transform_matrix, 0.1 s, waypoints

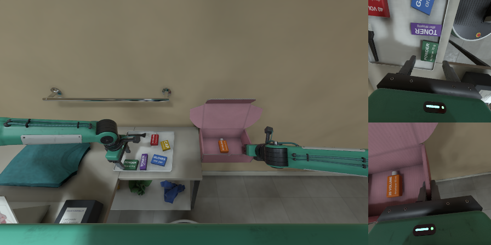R 516 -332 85, 66 0 -75, 0 -100 0, 9. L 448 281 87, 1 0 -100, -100 4 -1, 72. Base. Head 0 47. Camera 134 0 680, 68 0 -73, 0 -100 0
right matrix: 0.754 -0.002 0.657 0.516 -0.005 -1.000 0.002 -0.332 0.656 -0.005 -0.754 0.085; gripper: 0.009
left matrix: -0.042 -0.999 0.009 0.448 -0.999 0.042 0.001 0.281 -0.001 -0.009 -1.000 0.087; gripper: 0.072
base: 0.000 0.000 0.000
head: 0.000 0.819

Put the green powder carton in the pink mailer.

right matrix: 0.753 -0.002 0.658 0.516 -0.009 -1.000 0.007 -0.331 0.658 -0.011 -0.753 0.085; gripper: 0.000
left matrix: -0.043 -0.999 0.009 0.449 -0.999 0.043 0.000 0.276 -0.001 -0.009 -1.000 0.068
base: 0.001 0.000 0.000
head: 0.003 0.819
